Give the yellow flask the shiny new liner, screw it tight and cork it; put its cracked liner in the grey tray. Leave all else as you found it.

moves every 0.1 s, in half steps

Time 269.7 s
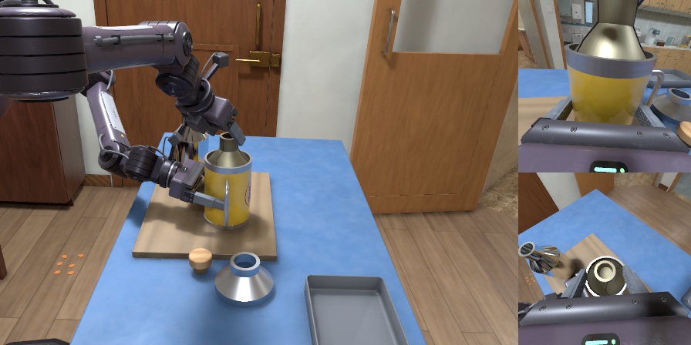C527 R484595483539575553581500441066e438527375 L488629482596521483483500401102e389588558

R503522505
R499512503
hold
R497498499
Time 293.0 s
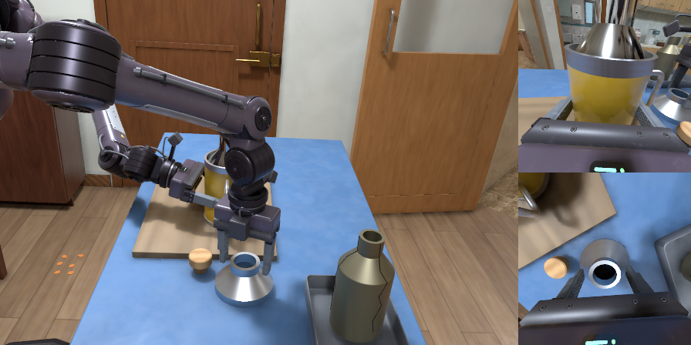C527 R496637428500600500593500463076e443534387 L488629482596521483483500401102e389588558

hold
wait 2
R498498501500500500460
R498498501500500500460
R496500500500500500460
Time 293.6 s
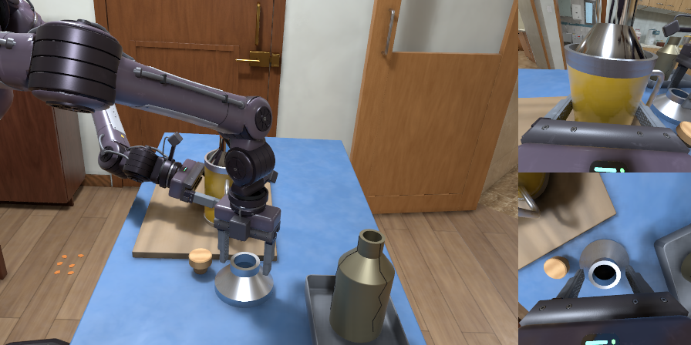C527 R496637428500600500593500463076e443534387 L488629482596521483483500401102e389588558

hold
hold
R498498501500500500460
R498498501500500500460
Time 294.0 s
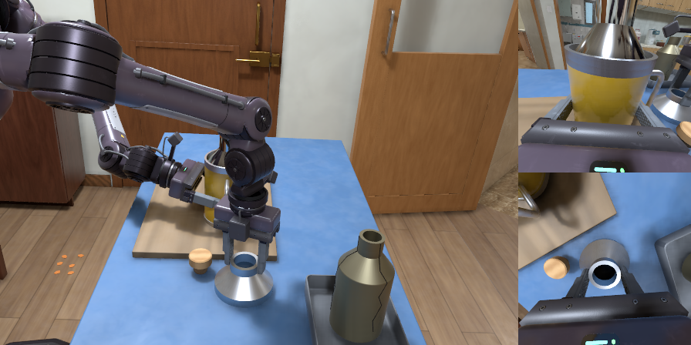C527 R496637428500600500593500463055e443534387 L488629482596521483483500401102e389588558

R497498499500500500490
R497494499500500500490
R497482499500500500490
R496462502500498500500
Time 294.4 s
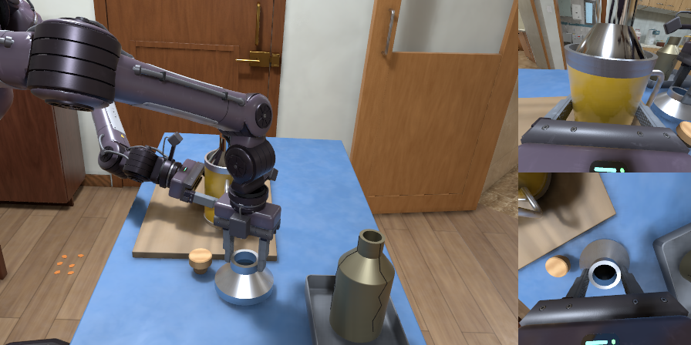C527 R496635428500600500593500463055e442533387 L488629482596521483483500401102e389588558

R496436505500490500500
R495412512500482500500
R492404520500474500500
R492406527500466500500e495444521
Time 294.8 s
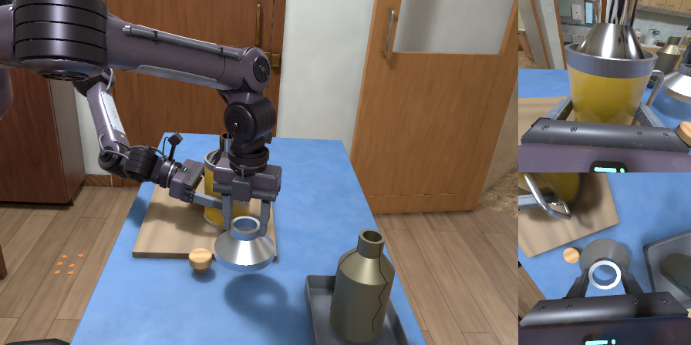C527 R495616431500600500598500479055e441524385 L488629482596521483483500401102e389588558

R490408537500464500500
R489410542498464501500
R486416550498464501500e494450544
R486420555500464500500e491444550
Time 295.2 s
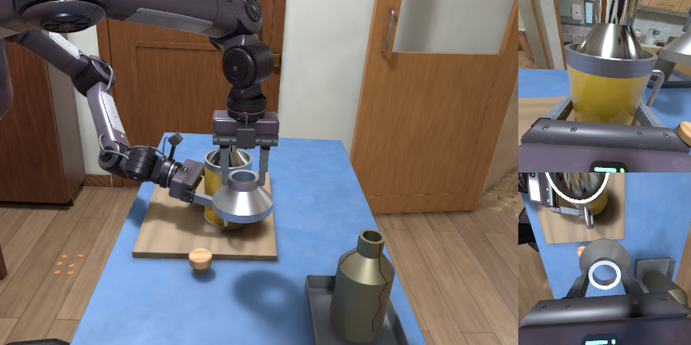C527 R493597441500600500600500508055e439511391 L488629482596521483483500401102e389588558

R485424560500464500500e489452556
R485426565500464500500e485454562
R482432568500464500500e482454568
R482436573500464500500e482462573
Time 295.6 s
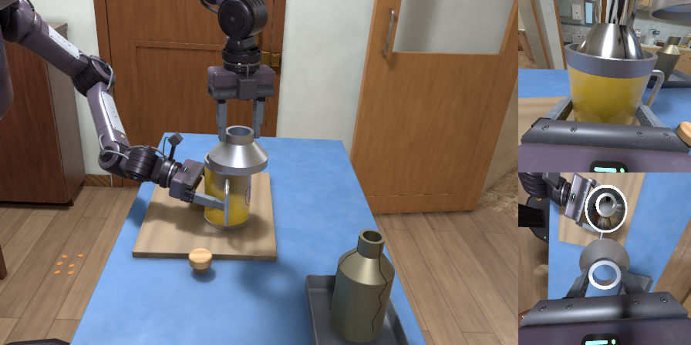C527 R490581456500600500594500535055e435499404 L488629482596521483483500402102e389588558

R480446578500464500500e482474577
R481456583500464500500e476476583
R480472586500464500500e475486581
R479490584500466500500
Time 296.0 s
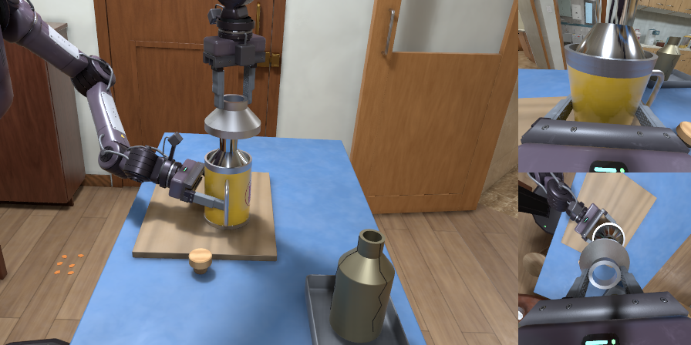C527 R486573475500600500580500560055e430493421 L488629483596521483483500402102e389588558

R484522563502474499500
R489548540502482499500
R493554517502490499500
R496550502e522534502
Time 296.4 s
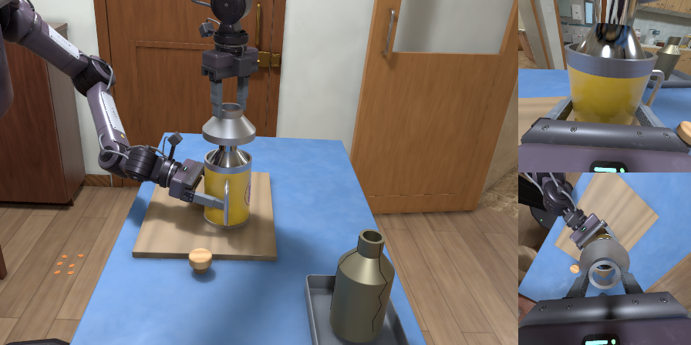C527 R485583484500600500572500569055e431498428 L488629483596521483483500401102e389588558

R498540496
R496532497
R496516497500500500500
hold
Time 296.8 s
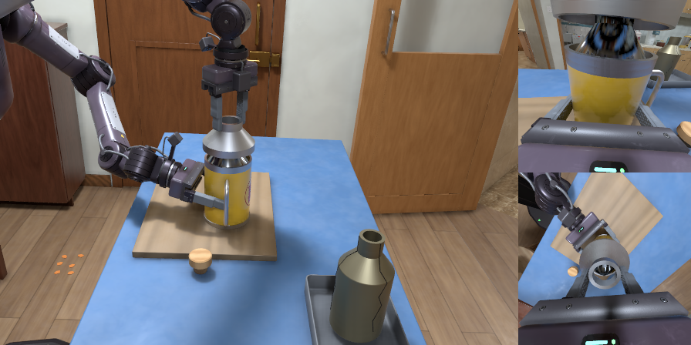C527 R485588484500600500572500569055e434502427 L488629483596521483483500401102e389588558

hold
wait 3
R497500495
hold
R497498495
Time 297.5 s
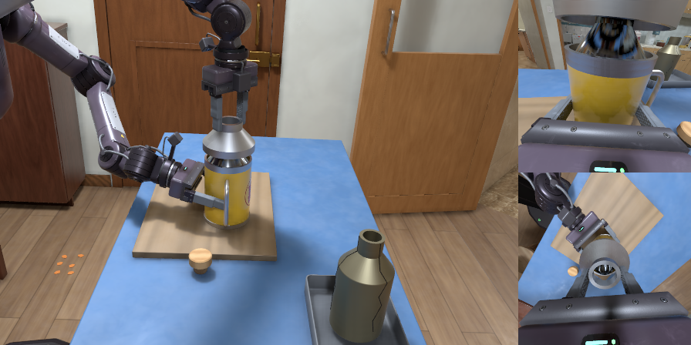C527 R485589483500600500572500569055e434502427 L488629483596521483483500401102e389588558

hold
hold
R496510497
R496522497
R496524497
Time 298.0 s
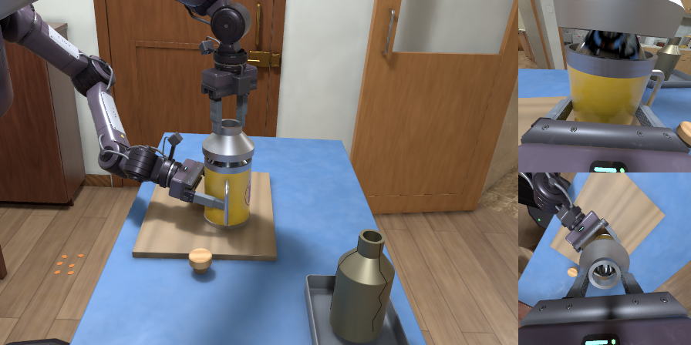C527 R484591483500600500572500569055e434503426 L488629483596521483483500401102e389588558

R499520498
R497516499
R496512497500506500500
R496506497500538500500
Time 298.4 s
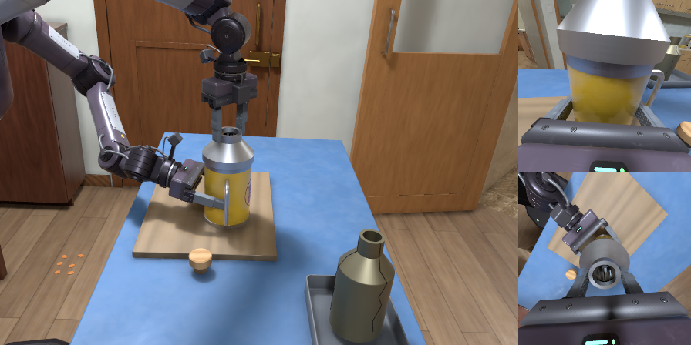C527 R485595483500600500573500568055e436505426 L488629483596521483483500401102e389588558

R498500496500572500500
R498500496500590500500
R498500496500598500500
R496500497500602500500e507520501
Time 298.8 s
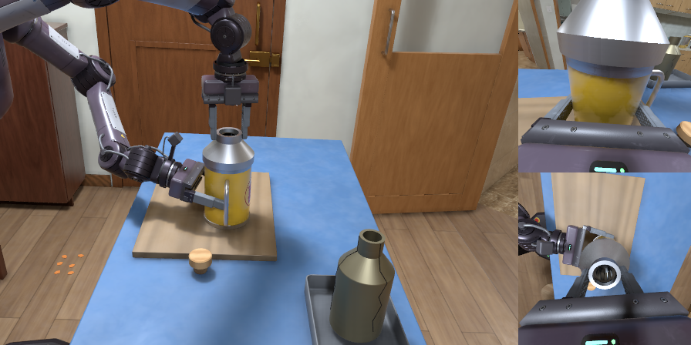C527 R485595483500600500599500510055e438510426 L488629483596521483483500402102e389588558

R496500497500602500500e502508504
R498500496500602500500e500506504
R496500497500602500500e500506504
R496500497500602500500e498502505
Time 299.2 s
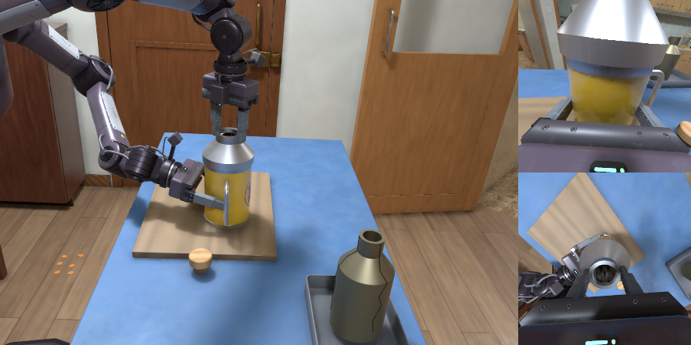C527 R485595483500600500577500436055e438510425 L488629483596521483483500402102e389588558

R496500497500602500500e498502505
R496500497500602500500e500506504
R496500497500602500500e500506504
R496500497500602500500e500506504
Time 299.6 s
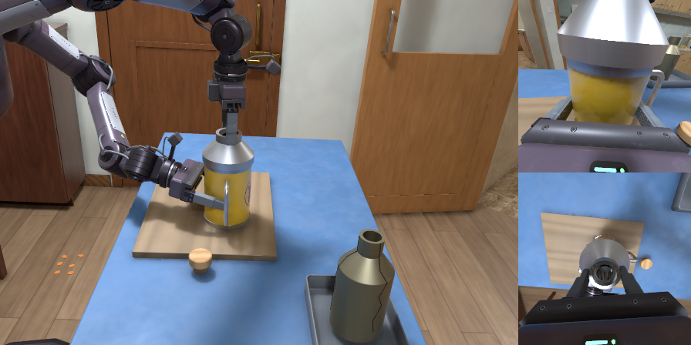C527 R485595483500600500510500400055e438510425 L488629483596521483483500402102e389588558

R496500497500602500500e500506504
R496500497500602500500e500506504
R496500497500602500500e500504504
R496500497500602500500e499502507
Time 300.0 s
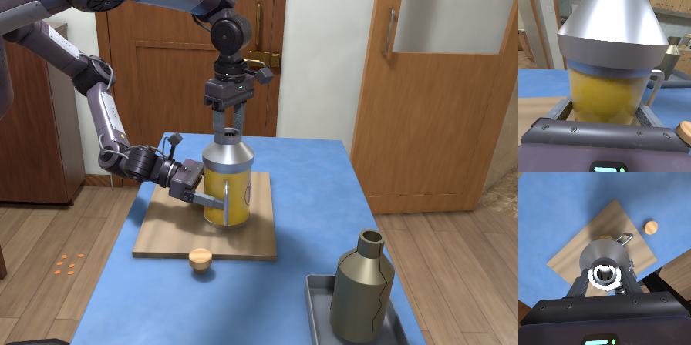C527 R485596483500600500436500423055e438510425 L488629483596521483483500402102e389588558

R496500497500602500500e499504507
R496500497500602500500e501506506
R496500497500602500500e501506506
R496500497500600500500e501506506
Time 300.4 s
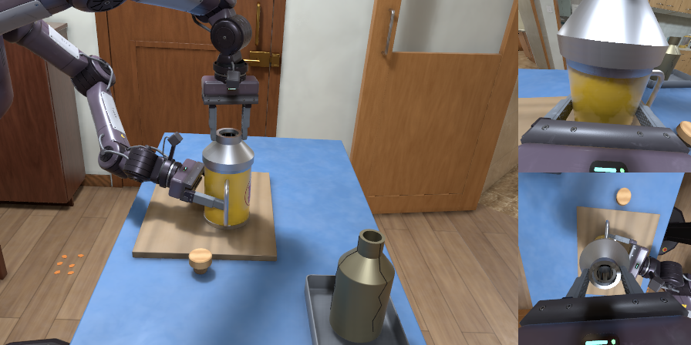C527 R485596483500600500400500490055e438510425 L488629483596521483483500402102e389588558

R498500496500602500500e499504507
R498500496500602500500e499504507
R498500496500602500500e499504507
R498500496500602500500e502508508
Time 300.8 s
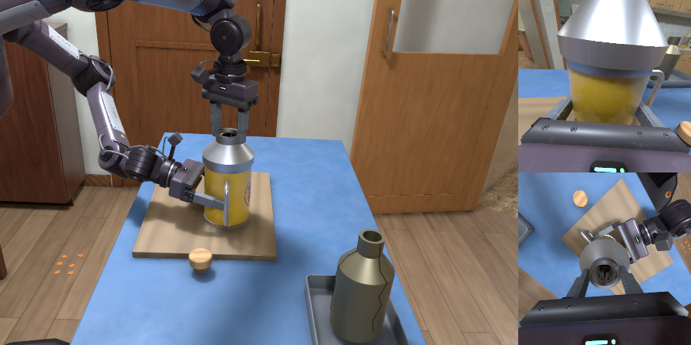C527 R485596483500600500423500563055e438510425 L488629483596521483483500402102e389588558

R498500496500600500500e502508508
R498500496500592500500
R498500496500576500500e504514507
R498500496500544500500
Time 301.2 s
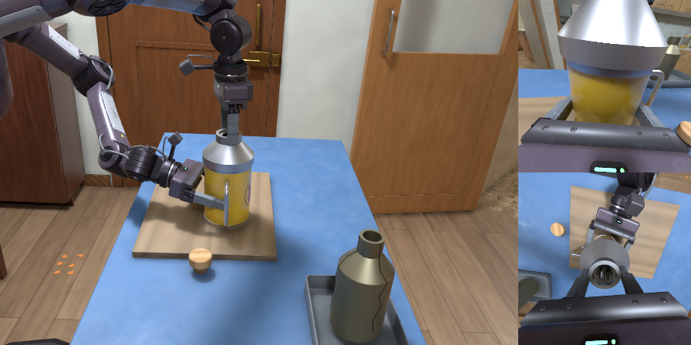C527 R485596483500600500481500598055e439512425 L488629483596521483483500402102e389588558

hold
hold
R496500497500500500513
hold
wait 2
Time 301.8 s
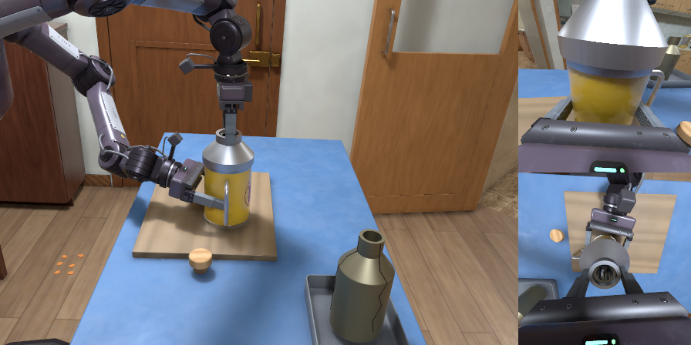C527 R485596483500600500487500599055e439512425 L488629483596521483483500402102e389588558

R498500496
hold
R497500499500494500500
R497498499500462500500
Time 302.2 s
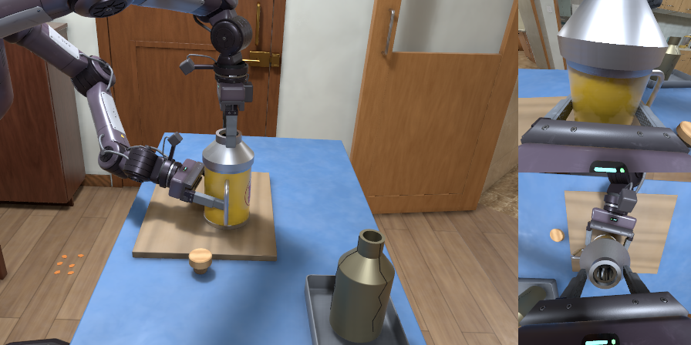C527 R485596483500600500485500599068e439512425 L488629483596521483483500401102e389588558

R496498497500428500500
R496498497500408500500
R496498497500402500500e488478511
R496498497500400500500
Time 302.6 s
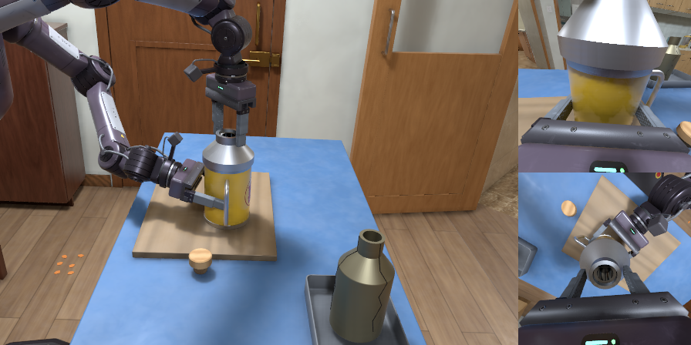C527 R485596483500600500428500569068e437508426 L488629483596521483483500401102e389588558

R496498497500398500500
R496498497502398499500
R499498498502398499500e497496506
R498498496500398500500e501508506
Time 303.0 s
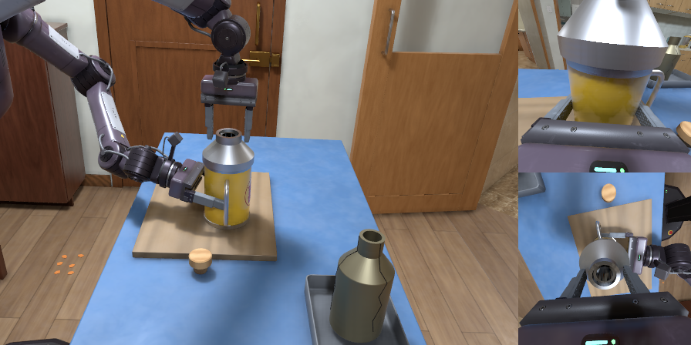C527 R485596483500600500400500497068e435504427 L488629483596521483483500401102e389588558

R496500497500398500500e501506506
R497498499500398500500e499504507
R499498498500398500500e499504507
R496498497502398499500e503506505
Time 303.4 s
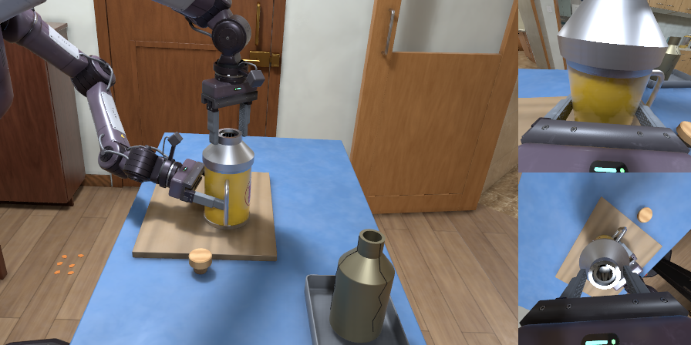C527 R485596483499600500431499427068e435504427 L488629483596521483483500401102e389588558

R496498497502398499500e502504504
R498498496500398500500e501506506
R499498498499398498500e499504507
R497500499502398499500e498502505
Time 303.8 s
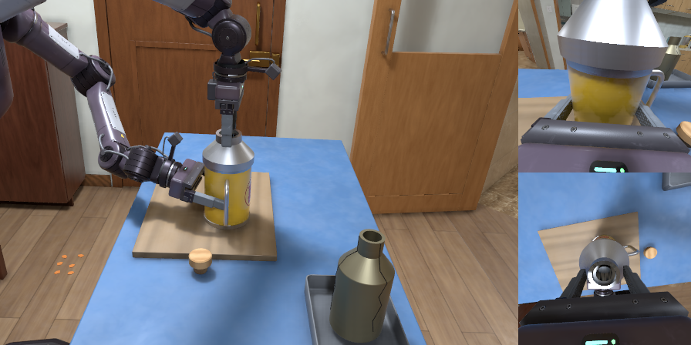C527 R485596483500600500503500400068e435504427 L488629483596521483483500401102e389588558

R496498497500398500500e500504504
R496498497500398500500e501506506
R496500497500398500500e501506506
R498498496500398500500e498504505
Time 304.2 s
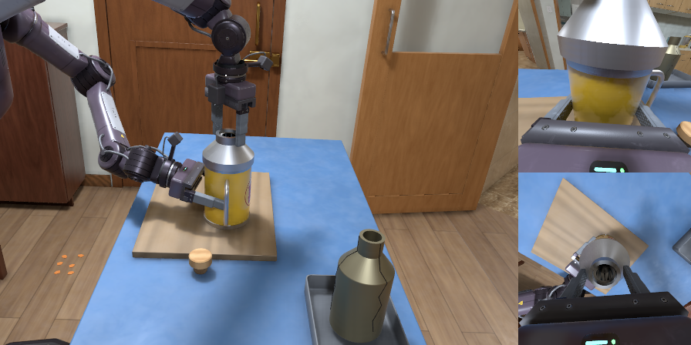C527 R484596483500600500573500432068e435504427 L488629483596521483483500401102e389588558

R499498498500398500500e500504504
R497498499500398500500e501506506
R496498497500398500500e500504504
R496498497500398500500e500504504
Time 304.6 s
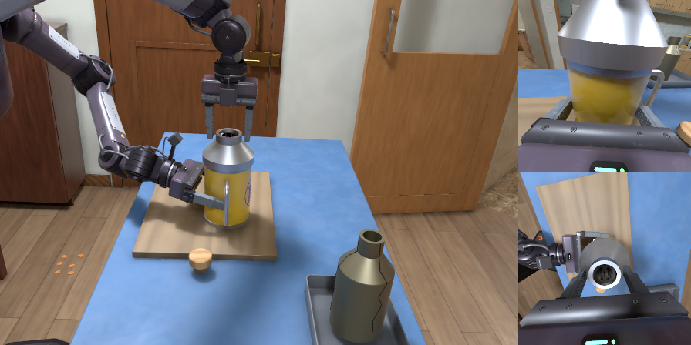C527 R485596483500600500600500504068e435504427 L488629483596521483483500401102e389588558

R496498497500400500500e500506504
R496500497500410500500
R499498498500424500500
R499498498500456500500
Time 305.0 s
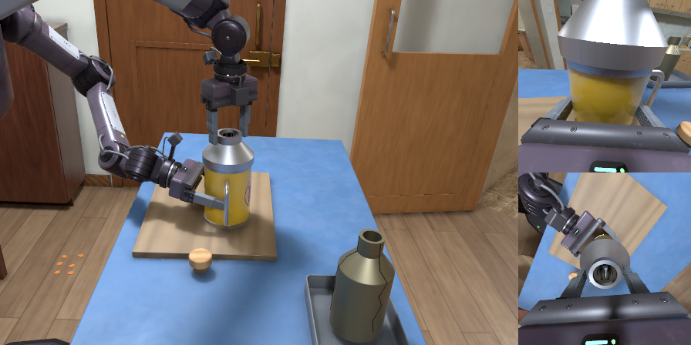C527 R485596483500600500574500567068e433502428 L488629483596521483483500401102e389588558

hold
R496498497
hold
R496498497502500499460
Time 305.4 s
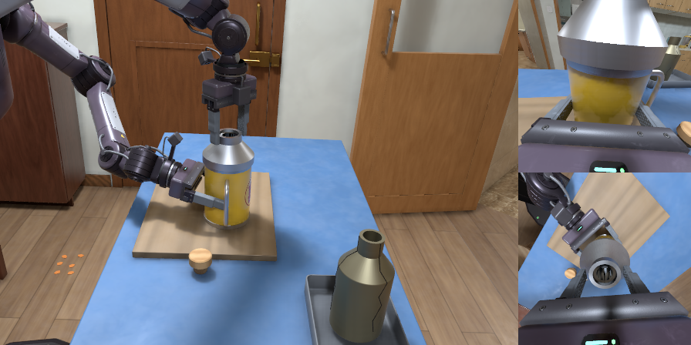C527 R485596483500600500570500571068e433502428 L488629483596521483483500401102e389588558

R496498497500500500460
R498498496500500500460
hold
R497500499500500500460
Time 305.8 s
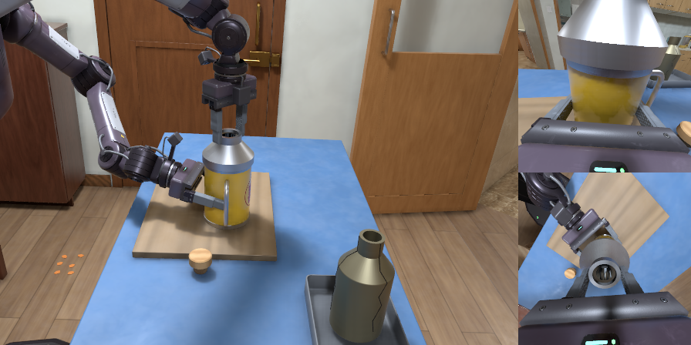C527 R485596483500600500570500571055e433502428 L488629483596521483483500402102e389588558

R496500497500500500490
R496500497500506500490
R496500497500538500490
R496500497500572500500
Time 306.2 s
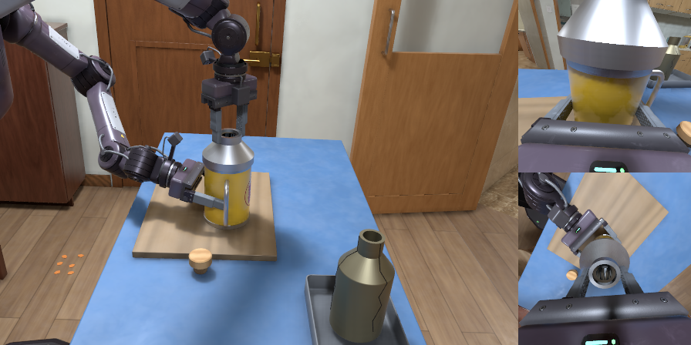C527 R485596483500600500579500562055e434502428 L487629483596521483483500402102e389588558

R496500497501592502500
R496500497503600501500
R496500497500602500500
R496500497500602500500
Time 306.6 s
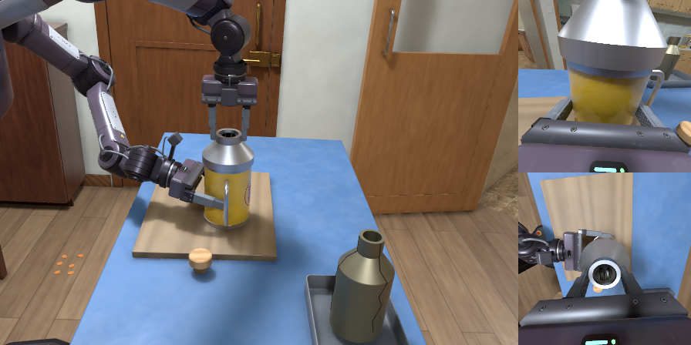C527 R485596483500600500600500492055e437508426 L487629483596521483483500402102e389588558

R496500497500602500500
R496500497500602500500e506516503
R496500497500602500500e502506504
R496500497500602500500e499502507
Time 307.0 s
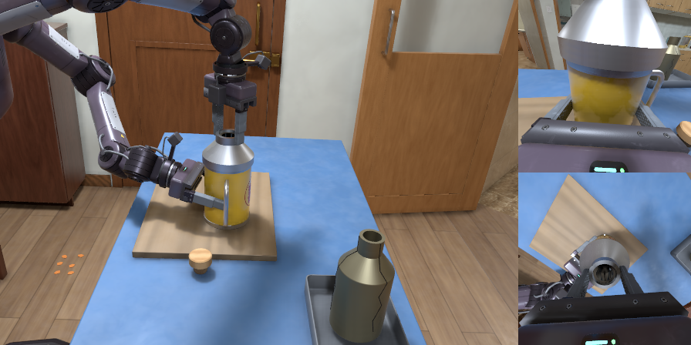C527 R484596483500600500565500424055e438511425 L487629483596521483483500402102e389588558

R496500497500602500500e499504507
R496500497500602500500e499504507
R496500497500602500500e499504507
R496500497500602500500e499502507
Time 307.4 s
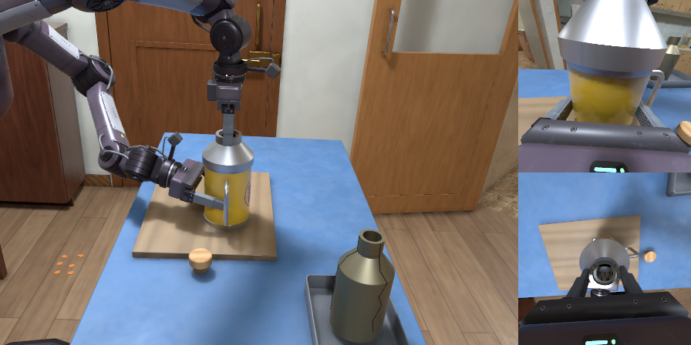C527 R484596483500600500492500400055e438510425 L487629483596521483483500402102e389588558

R496500497500602500500e501506506
R496500497500602500500e501508506
R496500497500604500500e499506507
R498500496500602500500e499504507
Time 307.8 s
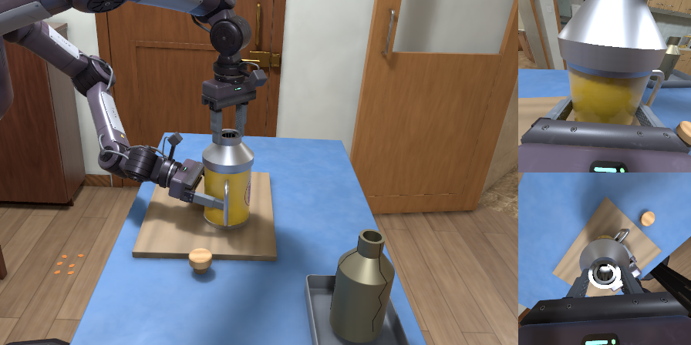C527 R484596483500600500423500436055e438510425 L487629483596521483483500402102e389588558

R498500496500602500500e499504507
R496500497500602500500e499504507
R496500497500602500500e499504507
R498500496500602500500e501506506
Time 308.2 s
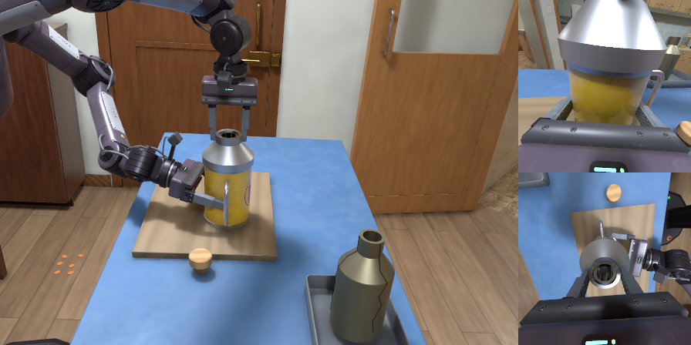C527 R485596483500600500400500509055e438510425 L487629483596521483483500402102e389588558

R498500496500604500500e503510505
R496500497500604500500e501506506
R496500497500602500500e499502507
R496500497500600500500e501508506
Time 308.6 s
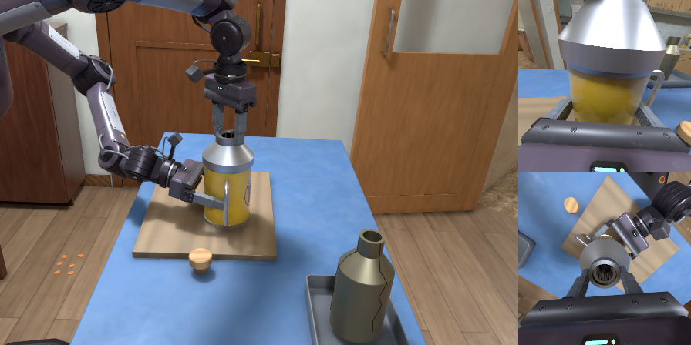C527 R485596483500600500436500577055e438511425 L487629483596521483483500402102e389588558

R496500497500592500500
R496500497500576500500e503512505
R496500497500544500500
hold
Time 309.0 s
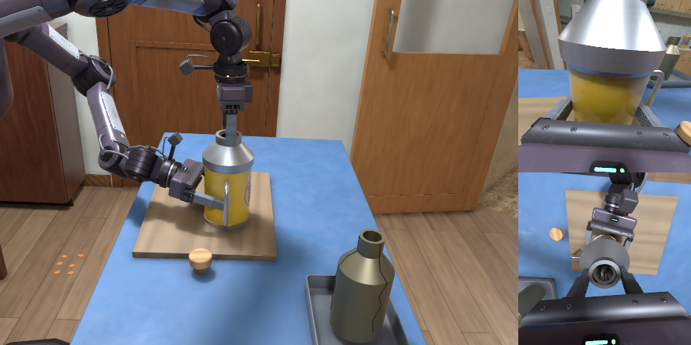C527 R485596483500600500486500599055e439512425 L487629483596521483483500402102e389588558

R496500497500502500500
hold
R496500497500500500514
hold
hold
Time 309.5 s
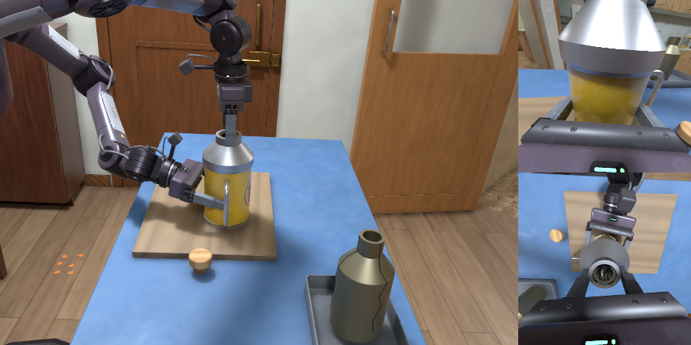C527 R485596483500600500487500599060e439512425 L487629483596521483483500402102e389588558

hold
hold
hold
R498498496500494500500
R498498496500462500500
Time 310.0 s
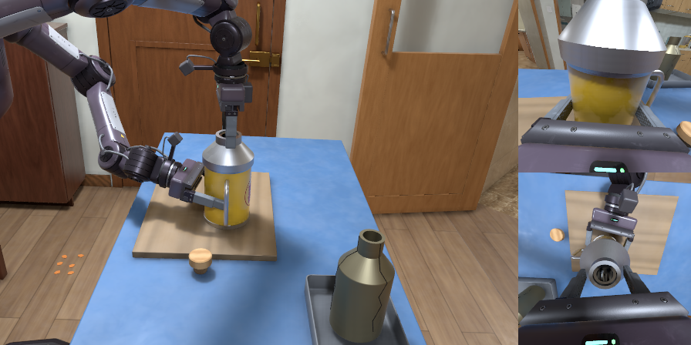C527 R485596483500600500481500598069e439512425 L488629483596521483483500401102e389588558

R497498499500428500500
R496498497500408500500e490482510
R496498497502402499500
R496498497500398500500e486478512
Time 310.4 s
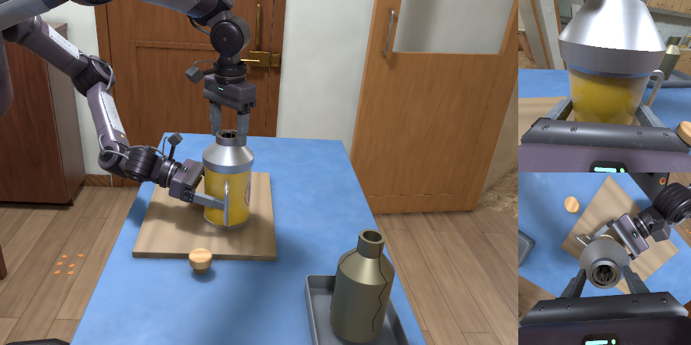C527 R484596483500600500421500562069e437508425 L488629483596521483483500401102e389588558

R498498496500398500500
R497498499500398500500
R496500497500398500500e499502507
R498498496500400500500e504510503
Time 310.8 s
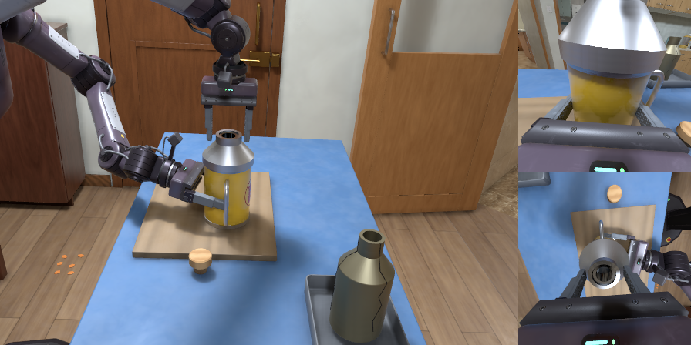C527 R484596483500600500401500488069e435504427 L488629483596521483483500402102e389588558

R498500496502400499500e503506505
R497498499502398499500e500504504
R497498499500398500500e499504507
R498498496500398500500e499504507
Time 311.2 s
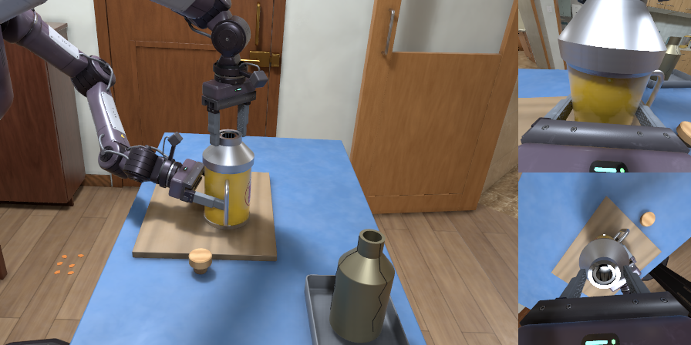C527 R484596483500600500438500421069e435504427 L488629483596521483483500401102e389588558

R498498496500398500500e502506504
R496500497500398500500e501506506
R497500499502398499500e499502507
R497498499502398499500e500504504
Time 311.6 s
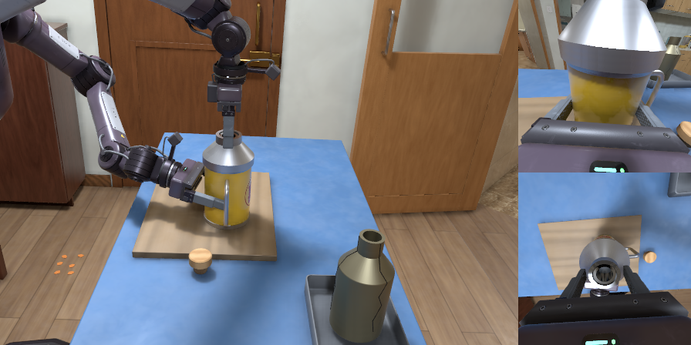C527 R484596483500600500513500401069e435504427 L488629483596521483483500401102e389588558

R498498496500398500500e501506506
R498500496500398500500e501506506
R496498497500398500500e502506504
R496498497500398500500e502508504
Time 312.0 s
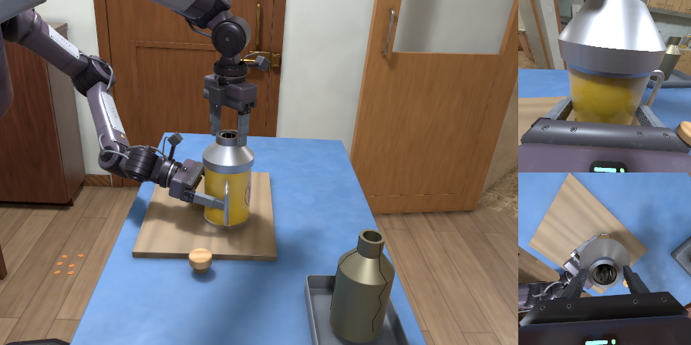C527 R484596483499600500579500439069e435504427 L488629483596521483483500401102e389588558

R497498499502398499500
R497498499502398499500e498502505
R496498497500398500500e503508505
R498500496500398500500e503508505
